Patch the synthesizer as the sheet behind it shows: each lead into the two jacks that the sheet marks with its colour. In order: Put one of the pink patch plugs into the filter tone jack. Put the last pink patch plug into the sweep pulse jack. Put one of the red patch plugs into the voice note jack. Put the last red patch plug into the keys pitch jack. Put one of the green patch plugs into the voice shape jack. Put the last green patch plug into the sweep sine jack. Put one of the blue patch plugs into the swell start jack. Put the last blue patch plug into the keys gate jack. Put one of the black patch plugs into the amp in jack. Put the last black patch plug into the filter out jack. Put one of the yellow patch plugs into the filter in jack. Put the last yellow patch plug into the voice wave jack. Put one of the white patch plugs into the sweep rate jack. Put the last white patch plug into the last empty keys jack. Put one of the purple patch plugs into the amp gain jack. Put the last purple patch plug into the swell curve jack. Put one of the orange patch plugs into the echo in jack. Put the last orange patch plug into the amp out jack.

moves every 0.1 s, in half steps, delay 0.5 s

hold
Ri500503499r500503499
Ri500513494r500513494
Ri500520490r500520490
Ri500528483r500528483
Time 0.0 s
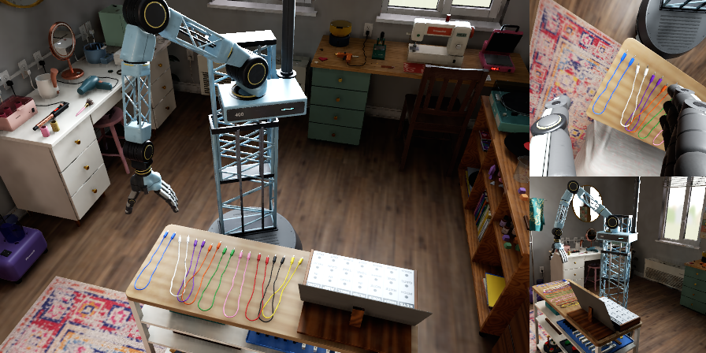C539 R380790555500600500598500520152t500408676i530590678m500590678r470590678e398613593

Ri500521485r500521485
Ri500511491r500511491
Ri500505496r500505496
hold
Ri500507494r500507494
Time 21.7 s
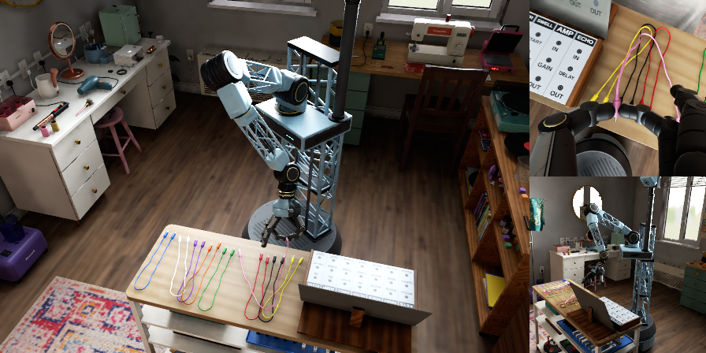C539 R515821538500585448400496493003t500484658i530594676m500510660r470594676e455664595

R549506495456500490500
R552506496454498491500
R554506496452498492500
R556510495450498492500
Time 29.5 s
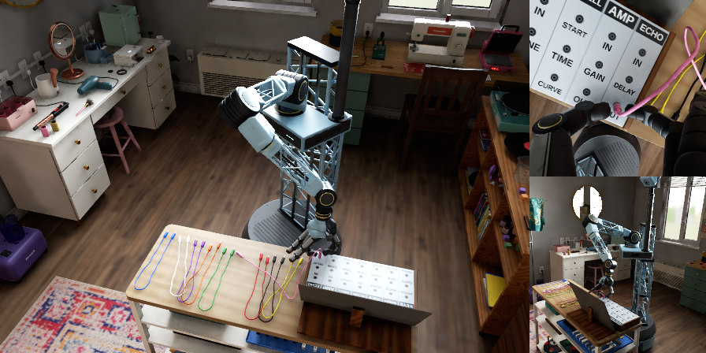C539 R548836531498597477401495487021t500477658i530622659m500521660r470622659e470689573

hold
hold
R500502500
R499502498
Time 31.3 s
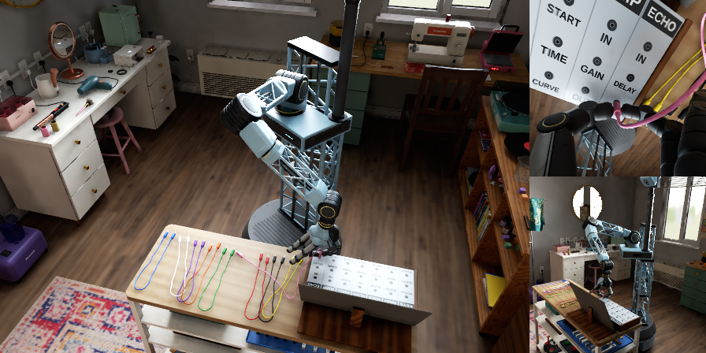C539 R548836531494600499401494486009t500482658i530621660m500514661r470621660e472694571

R500492500r500495504
R498486501i500496503m500470479r500493504
R498480501t500519488i500495503r500496503
R500476500i500496502r500499500
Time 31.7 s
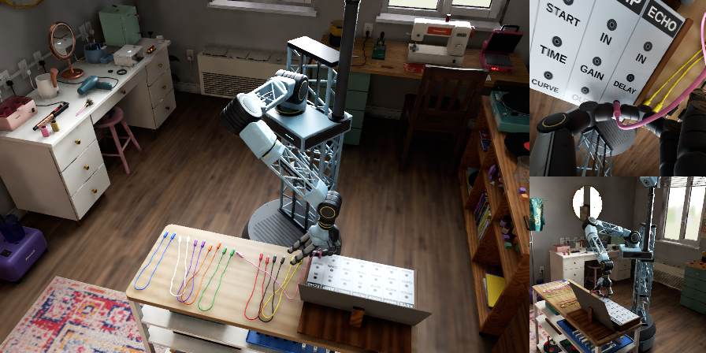C539 R548836531494600499401494486006t500483657i530616665m500512659r470616665e472694571

R500476500
R504466499501500502500i500497502
R513456493i500495503
R537458478498502501500
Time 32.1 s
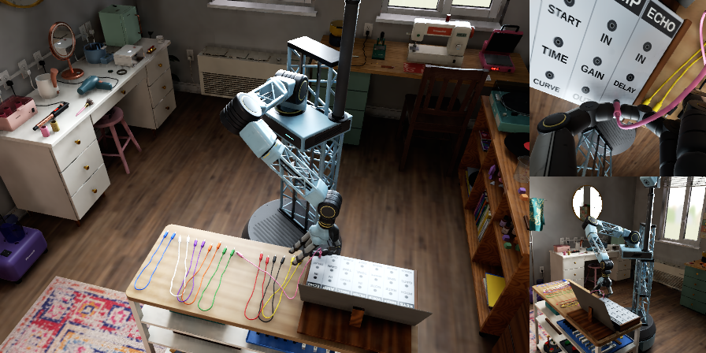C539 R548835531494600499401494486005t500484657i530610669m500512659r470609670e472693571

R559468464497506499500i500498501
R577484453495512498500
R587494446493516498500i500499500
R591500444494512500500
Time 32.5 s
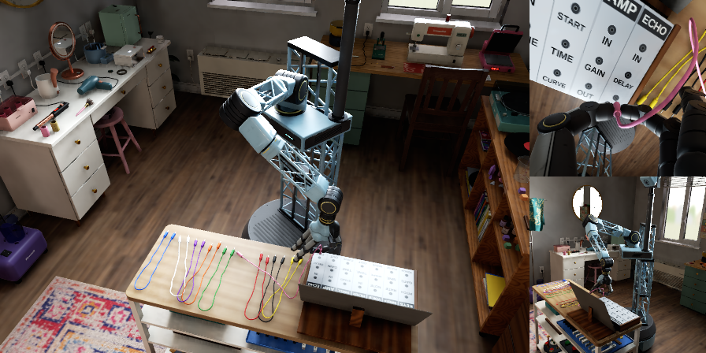C539 R549828531494600499401494486005t500484657i530605672m500512659r470602674e472688573

R590502442i500498501
R585508446i500497501m500469478
R576514452
R554526466
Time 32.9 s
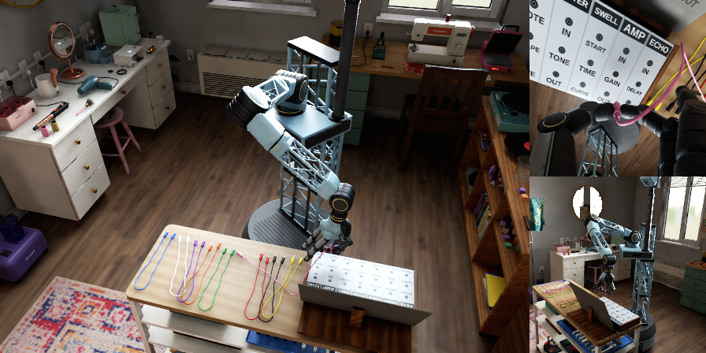C539 R560823524494600498401494491005t500484657i530601674m500512659r470602674e480688570

R529532481497500499500t500520488i500497501
R508530493
R501520497
R501512502
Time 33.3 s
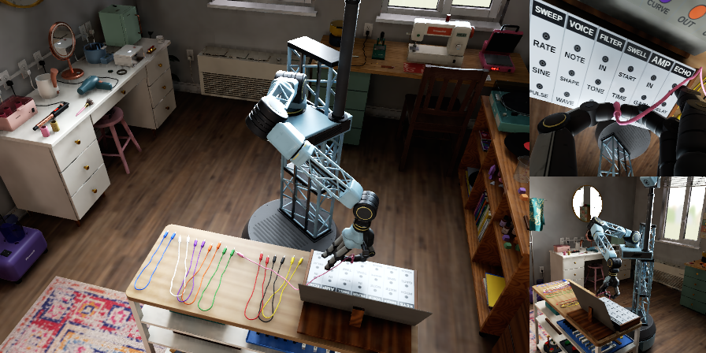C539 R581824510494600496400494496005t500484657i530598675m500512659r470602674e500697561

hold
hold
R498498501
hold
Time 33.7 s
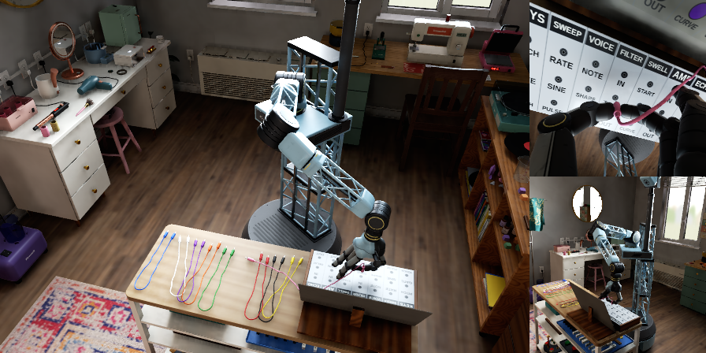C539 R586829506494600496400494496005t500484657i530595676m500513660r470602674e505702560

hold
R501502502
R501506502
R501512504
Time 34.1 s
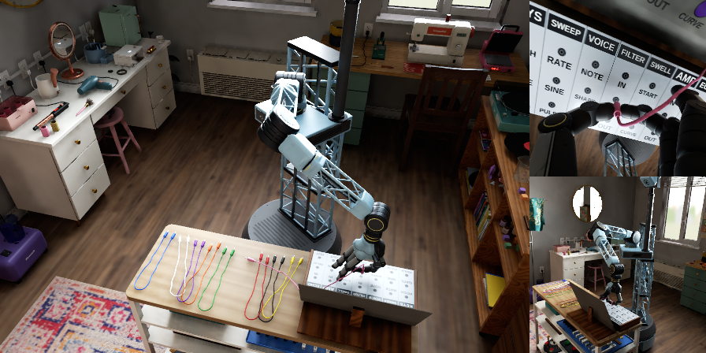C539 R587831506494600495400494496005t500484657i530595676m500513660r470602674e505702560

R499516504
R499516504
R499512503
R500508500
R500506500502500499500
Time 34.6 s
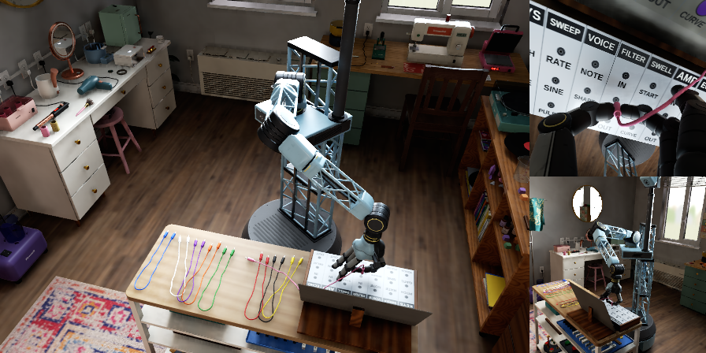C539 R587832507494600495400494496005t500484657i530595676m500513660r470602674e505703559

hold
R500502500500500500500
hold
hold
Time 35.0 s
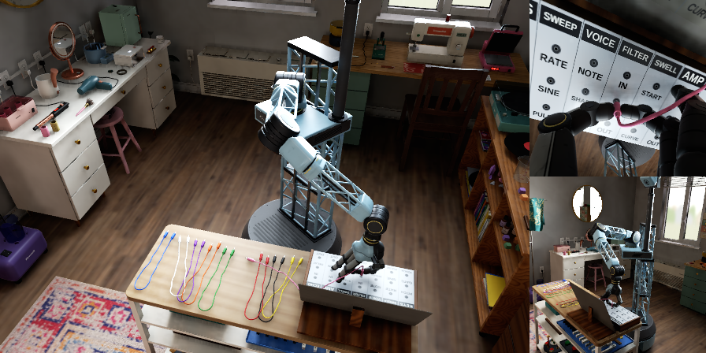C539 R587835507494600495400494496005t500484657i530595676m500513660r470602674e505705559

R500506500
R500512500
R501516502
R501518502
